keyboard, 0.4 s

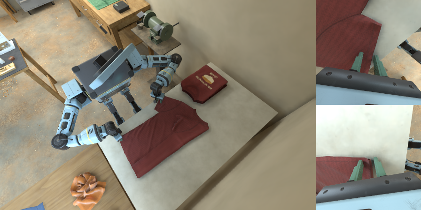R -393 1199 364, 3 100 -4, -65 5 76, 32. L -77 1201 692, 5 100 -2, -91 5 41, 31. Base. Camera 1215, -6 88 48, 100 7 0

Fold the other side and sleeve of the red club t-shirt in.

R> f2 L> f1
